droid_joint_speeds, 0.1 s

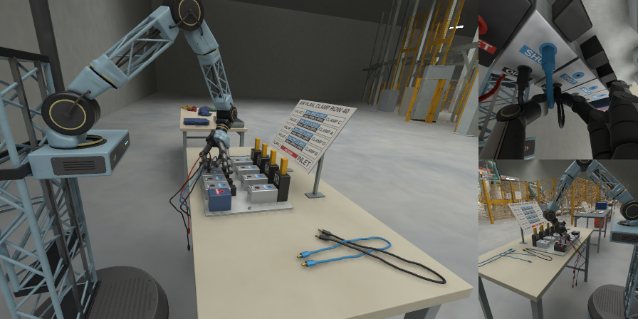R joints -7 42 19 111 -31 70 94, 521 90 950, -39 -51 -77, 71 -70 10, 5, tips 0 -16 174, 30 101 174, 0 13 178, -30 102 173. Torso joints 553. Base. Camera 377 -852 1309, 27 91 -32, 96 -27 5

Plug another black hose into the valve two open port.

[0.00, 0.00, 0.00, 0.00, 0.00, 0.00, 0.00, 1.00, 0.000, 0.000, 0.000, 0.000, 0.000, 0.000, 0.000, 0.000, 0.000, 0.000, 0.000, 0.000, 0.000, 0.000, 0.000, 0.00]
